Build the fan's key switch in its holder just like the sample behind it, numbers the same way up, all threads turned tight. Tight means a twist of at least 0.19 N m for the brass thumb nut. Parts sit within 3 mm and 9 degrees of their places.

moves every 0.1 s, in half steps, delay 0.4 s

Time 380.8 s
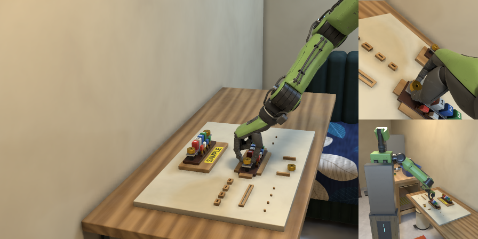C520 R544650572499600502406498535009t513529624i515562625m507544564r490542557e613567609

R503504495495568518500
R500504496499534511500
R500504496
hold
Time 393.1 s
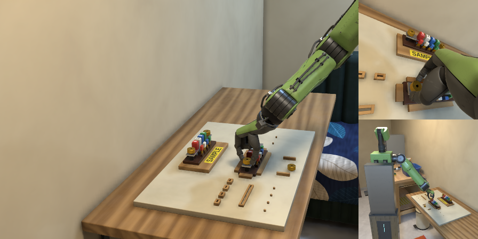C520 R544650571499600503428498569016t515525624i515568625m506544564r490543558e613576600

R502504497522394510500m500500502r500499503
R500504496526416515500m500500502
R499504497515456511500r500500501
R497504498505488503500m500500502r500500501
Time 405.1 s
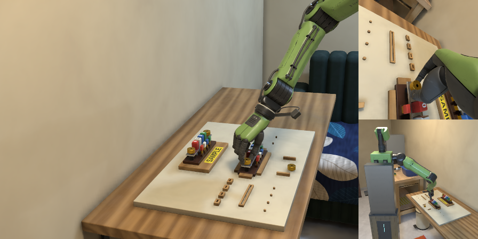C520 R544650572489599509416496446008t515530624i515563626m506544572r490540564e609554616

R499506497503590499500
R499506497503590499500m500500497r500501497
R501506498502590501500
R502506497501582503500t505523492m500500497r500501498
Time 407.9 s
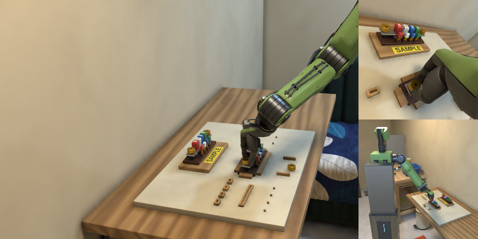C520 R545650572492600502473496596007t513531624i516562626m506545563r490543556e611583590

Rt501497500i500502500
Rt501496500i500503500
Rt502495500i500505499m500500502r500499502
Rm500499506r500499505
Rr500498508
Rt501499500m500500506
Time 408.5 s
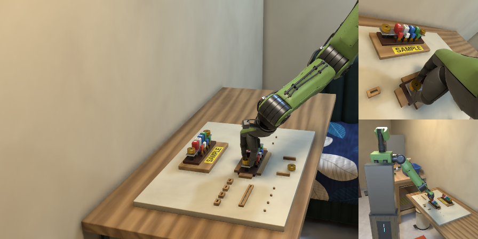C520 R545651572492600502473496596012t512528624i516565626m506545563r490543556e611583590

Rm500500506r500499505
R499504497501480494500m500500502
R496502495505444487500m500500502r500500502
R495502497506416485500i499499500m500500502
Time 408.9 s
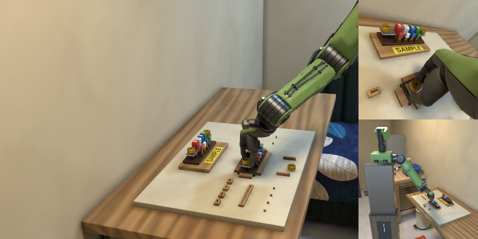C520 R545651572492600502473496596018t514524624i516570625m506544568r490541562e611583590

R497506496503406490500m500500502
R500506496500406496500
R502506497498406499500
R502506497497406501500
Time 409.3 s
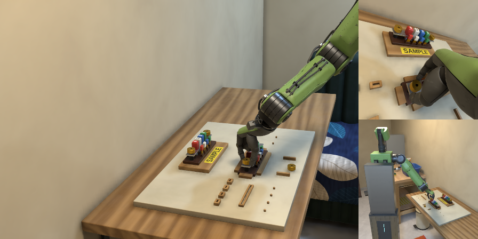C520 R544650572498600502448497586018t515524624i516570625m506544572r490540566e612581593

R504506497497406501500
R504506497499406502500
R501504498507406504500
R499502497508428507500
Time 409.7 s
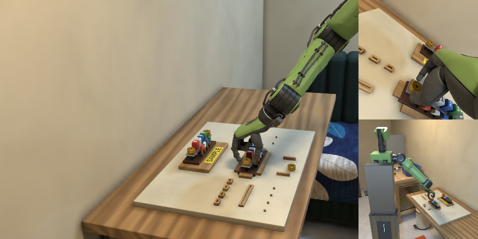C520 R544650572499600503405498531018t515524624i515570625m507544574r490540566e614569607

R499502497504464505500
hold
hold
hold
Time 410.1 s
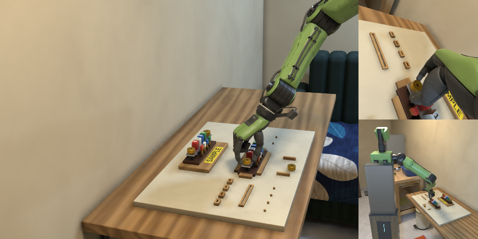C520 R544650572495600504407496464018t515524624i515570625m507544574r490540566e610555615

hold
R494506499
hold
R494504499
hold
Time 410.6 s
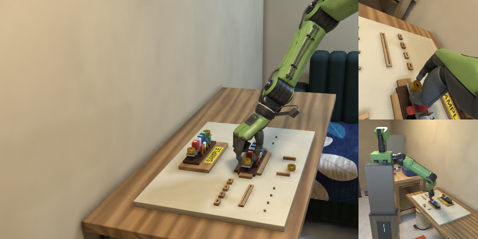C520 R544650572493600504410496456018t515524624i515570625m507544574r490540566e608553616

hold
hold
Rt500506500i500496500
Rt500509500
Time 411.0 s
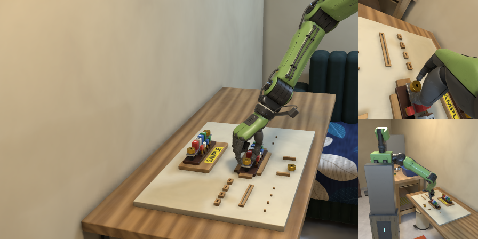C520 R544650572493600504410496456018t515524624i515570625m507544574r490540566e608554616

Rt500504500i500496500
Rt500498500i500496500
Ri500496500
Rt501502500i501498500
Rt501509498i501493498m500500499r500500498
Rt501512497i501491497m500500497r500500497
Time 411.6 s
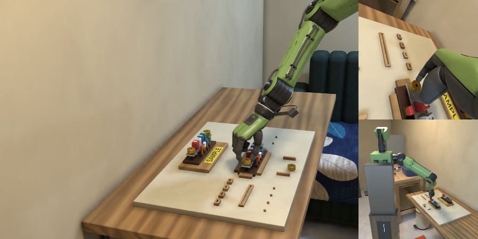C520 R544650572493600504410496457012t515528624i515566625m507544574r490540566e608553616

hold
Rt501510498i502491498m500500497r500500497
R497504496497510498500t501510498i502490497m500500497r500500497
R497504498491532495500t501511498m500500497
R498506499490548494500t501511497i501489497m500500497r500500497
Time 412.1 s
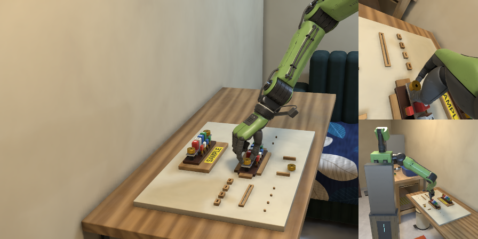C520 R544650572493600504410496457010t515529624i515564625m507544573r490540564e608553616

R499506497496554495500t502512497m500500497
R499506497499556497500t504513497i501488497m500500497r500501497
R498506499501558498500t505510497i501490497m500500497
R500506500503548499500t506513497i501489497m500500497r500501498
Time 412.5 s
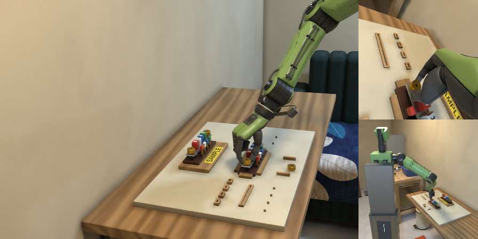C520 R544650572495600502406496466010t514529624i516563625m507544569r490540561e609554616

Rt508515496i502487496m500501498r500501499
R502504501500506500500t508518495i502485495
R502504501500502500500t509520494i503483494r499501499
Rt509522493i503481493
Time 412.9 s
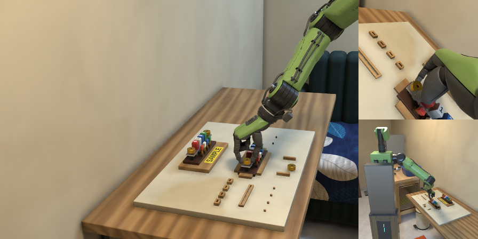C520 R544650571498600501400498507008t511530624i516562625m507544565r490541558e612561613

Rr500501499
R503506499500510500500
R501506498500532500500t510522493
R501506498502540501500
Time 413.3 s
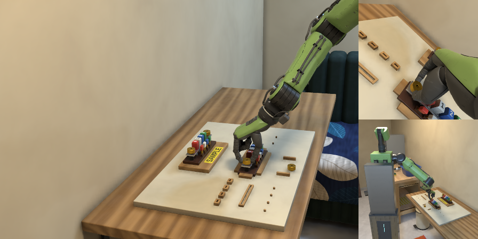C520 R544650572498600501402498518009t511530624i516562625m507545563r490542556e613563611

R502506497503524499500
Rt511523492i501482493
R504506497500502500500
hold
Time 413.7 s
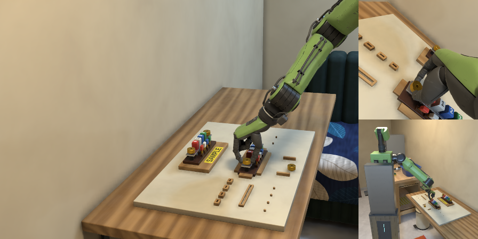C520 R544650572499600502404498528008t511530624i517561625m507545563r490543556e613566609

R503506499
hold
R501506498500510500500
R502506497500530500500
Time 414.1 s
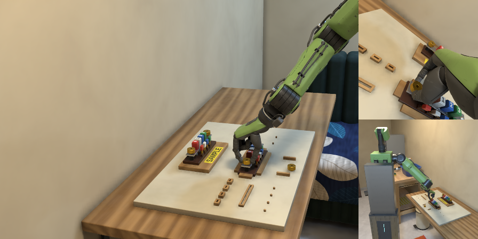C520 R544650572499600503407498538009t512530624i516562625m507545563r490543555e614569607

R502506497500536500500
R502506497500522500500t511523492i503483494
hold
hold
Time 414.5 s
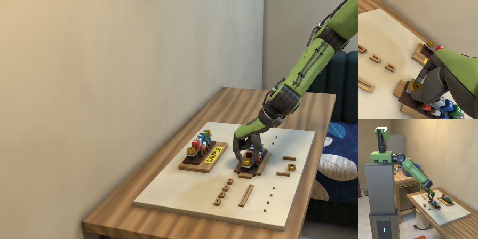C520 R544650572499600503408498540009t513530624i515562625m507545563r490543555e614569607

hold
hold
Rt513523492i502482493
hold
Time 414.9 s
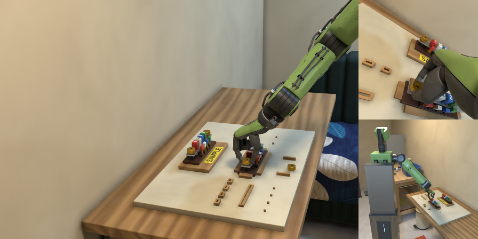C520 R544650572500600503416498554008t512530624i516562625m507545563r490543555e614573604

R502506497500502500500
hold
R502506497500508500500
R502506497500528500500t514523492i502483494
R502506497500538500500
R502506497500526500500
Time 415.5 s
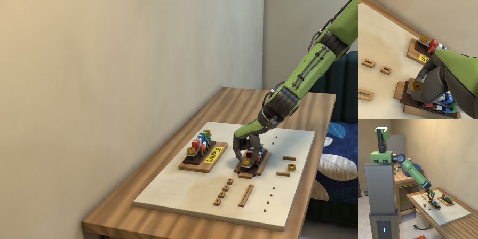C520 R544650572500600503416498554009t512530624i516562625m507545563r490543555e614573604

hold
hold
R502506497500502500500
hold
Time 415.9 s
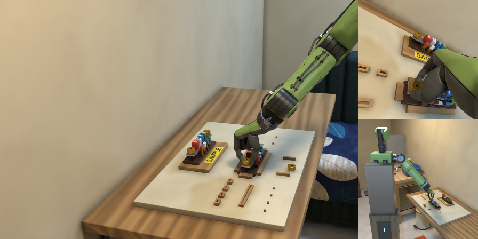C520 R544650572500600503427498568009t515530624i516562625m507545563r490543555e613576601

R502506497500518500500
R502506497501538503500
R502506497501536503500
hold
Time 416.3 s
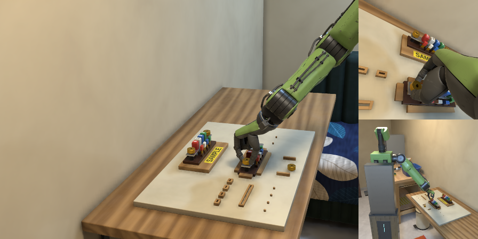C520 R544650572500600503428498569009t515530624i516562625m507545563r490543555e613576600

hold
R502506497500502500500
hold
R502506497499508502500
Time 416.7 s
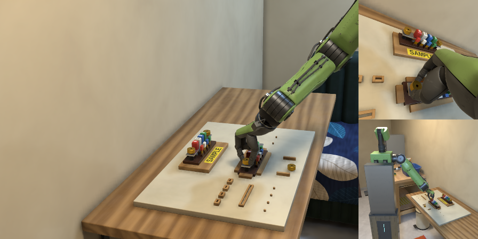C520 R544650572499600503442497582009t514530624i517563625m507545563r490543555e612579596

R502506497499528506500
R502506497499540506500
R504506497500528504500t503522492i502481493
Rt491512496i503482493
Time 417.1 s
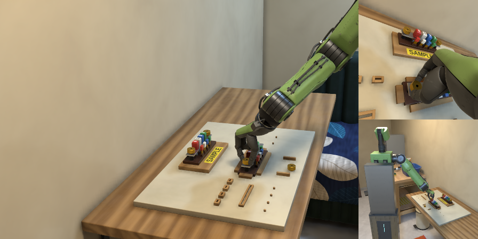C520 R544650572499600503443497582009t514530624i517563625m507545563r490543555e612579596

Rt491503500
Rt491501500i502488496
Rt491499501i501491497
Rt492497502i501494499m500500499
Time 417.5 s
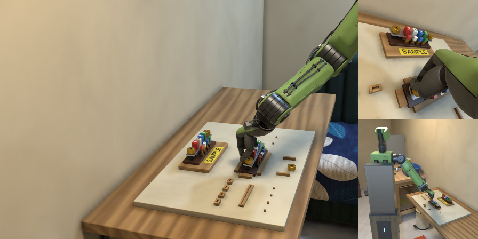C520 R543650572496600503460496592000t527550618i517554623m507545563r490543555e611582592

Rt492494503i500498500
Rt492492503i500499500
R505510496t492490504i500502501m500500501r500500501
R497510496t492488504i499503501m500499503r500499502
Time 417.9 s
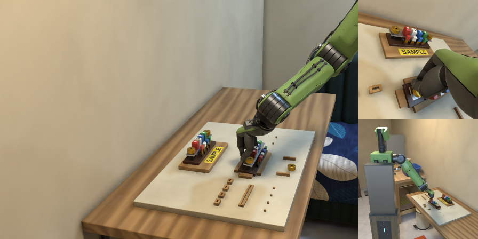C520 R543650572495600503460496592000t524549619i517553623m507545563r490543555e611582592

R492510498t493489504m500499504r500498504
R495506497t493487504i499505501m499499508r500498507
R500500496500498500500t494485504i499504501
R505492496502498501500t494484504r500499506
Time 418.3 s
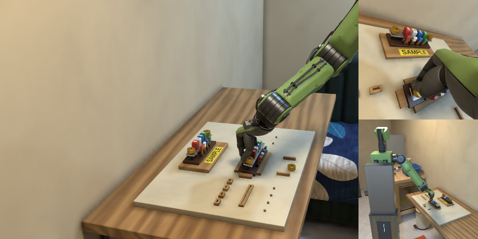C520 R543650572495600502461496592000t522548620i517554624m507545563r490543556e611582592

R506484497503498502500t494484503m500500502
R507478495503498502500t494488502m500500502
R507478495503498502500m500500502r500500501
R505488496m500500502
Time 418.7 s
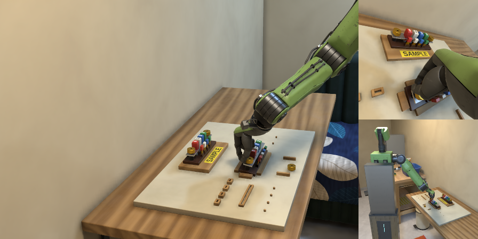C520 R541649572495600503460496592000t518539623i516560625m506543571r490541563e610582591

Rt501504499m500500502
Rt503507499
Rt503507499
hold
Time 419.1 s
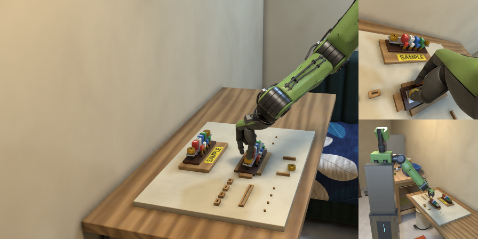C520 R542644572494600505459493591011t512525626i515560626m506543573r490540566e610580594

hold
R503506495
R505506496
hold
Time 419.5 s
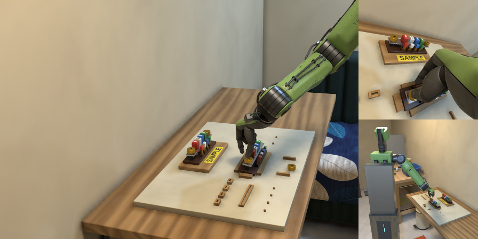C520 R542644572494600505459493591005t514532625i515560626m506543574r490540566e610580594

hold
hold
Rt501495500i500506500
Rt501490500i500510500
hold
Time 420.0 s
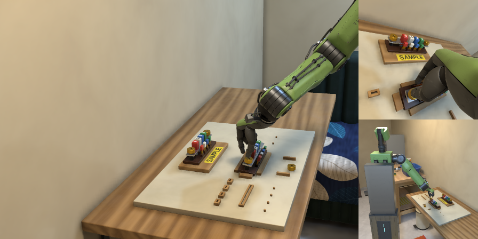C520 R543644572494600505459493591004t514533625i515560626m506543574r490540566e610580594

hold
hold
hold
R500502496
R500494496502500501500
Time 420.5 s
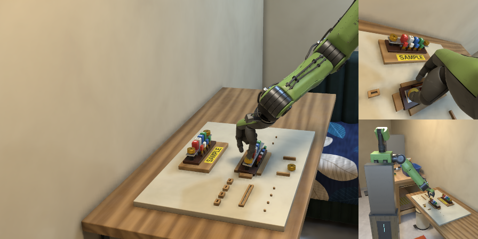C520 R543644572494600505459493591018t515524625i516569626m506543575r490540566e610580594

R500482496503500502500
R500468496505498503500
R501464494506498501500
R501480494
R500498496502500501500
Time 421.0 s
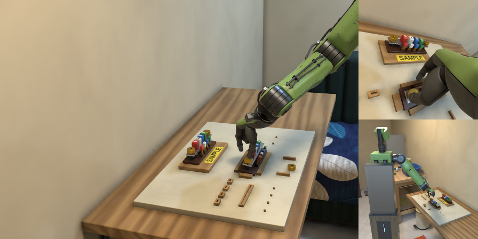C520 R543643572493600506459492591019t515523625i516570626m506543575r490540566e610579594

hold
hold
R501512498498486499500t500499500i500502500
R501518498499472497500
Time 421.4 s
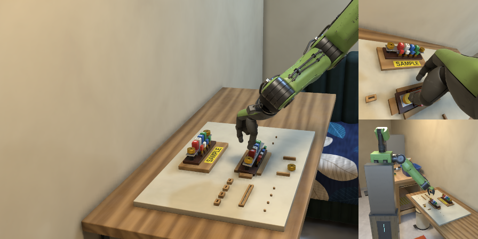C520 R543636572492599509458488590019t515523625i516570626m506543575r490540566e608577596

R504520497498466495500
R505520496497466496500t500499500
R505520496497466496500i499500500
R505520496497466496500
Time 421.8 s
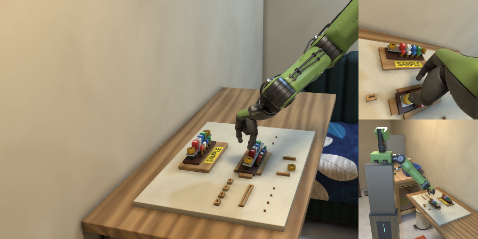C520 R543637572492599508452489587020t515522625i516571626m506543575r490540566e609576598

R506520494497466496500
R506520494500468496500
R507522495500468496500
R507522495497466496500
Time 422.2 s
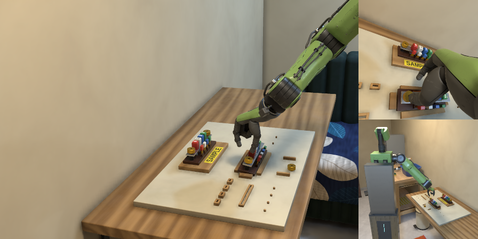C520 R543640572493600505432491572021t515522625i515572626m506543575r490540566e611572603

R509524496497468496500
R510530499498470495500
R507532499498482495500
R504532497
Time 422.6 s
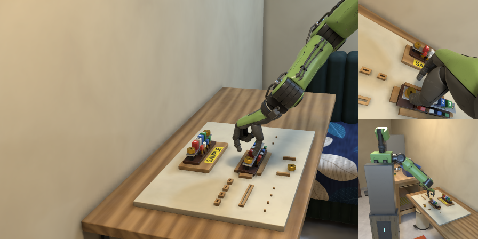C520 R544643571495600503416494553021t515522625i515572626m506543575r490540566e612567608

R502522497
R502510497500500500500
hold
hold
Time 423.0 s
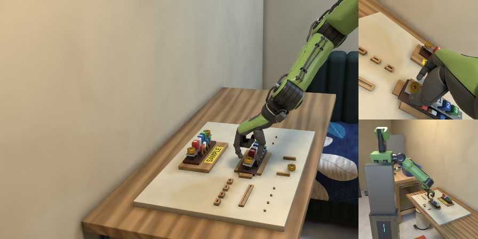C520 R545648571498600502407498538021t515522625i515572626m506543575r490540566e613565610

hold
R504506500
hold
R504506500
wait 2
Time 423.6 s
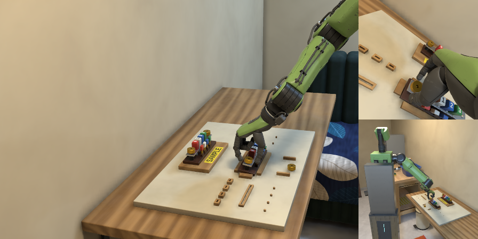C520 R545649571499600501407498538021t515522625i515572626m506543575r490540566e614567609

hold
Rt500506500i500494500
hold
Ri500493500
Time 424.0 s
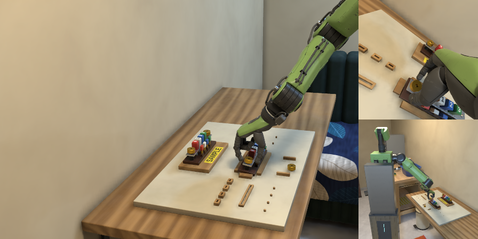C520 R545649572499600501407499538021t515522625i515572626m506543575r490540566e614567609

Rt500505500i501493500
Rt500505500i501493500
Ri500498500
Rt500503499i500494498m500500499
R504506497t500508497i501489496m500500497r500500498
